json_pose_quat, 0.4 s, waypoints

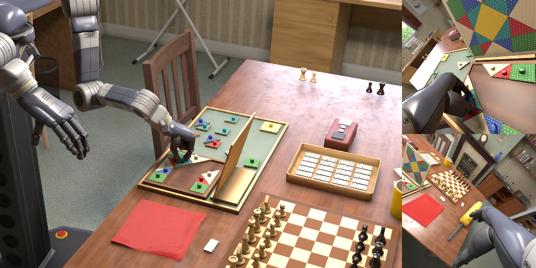R 324 -449 362, 0 0 -100, 100 0 0, 96, tips 15 -12 123, 21 106 124, 4 106 125, -13 107 122, -28 104 102. L 462 47 43, 0 1 -100, -78 -63 0, 1, tips 16 -35 125, 16 -57 126, 6 -44 65, -10 -41 58, -21 -40 53. Base. Camera 873 -1413 1024, -20 84 -51, 97 25 2
{"right": {"position": [0.324, -0.449, 0.362], "rotation": [0.001, -0.707, -0.707, 0.000], "gripper": 0.096, "thumb": [0.015, -0.012, 0.123], "index": [0.021, 0.106, 0.124], "middle": [0.004, 0.106, 0.125], "ring": [-0.013, 0.107, 0.122], "little": [-0.028, 0.104, 0.102]}, "left": {"position": [0.462, 0.047, 0.043], "rotation": [0.002, -0.902, 0.432, 0.002], "gripper": 0.001, "thumb": [0.016, -0.035, 0.125], "index": [0.016, -0.057, 0.126], "middle": [0.006, -0.044, 0.065], "ring": [-0.010, -0.041, 0.058], "little": [-0.021, -0.040, 0.053]}, "base": [0.000, 0.000, 0.000]}

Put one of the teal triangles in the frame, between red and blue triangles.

{"left": {"position": [0.461, 0.047, 0.041], "rotation": [0.001, -0.900, 0.436, 0.000], "gripper": 0.000, "thumb": [0.016, -0.042, 0.123], "index": [0.017, -0.050, 0.124], "ring": [-0.010, -0.042, 0.058]}}
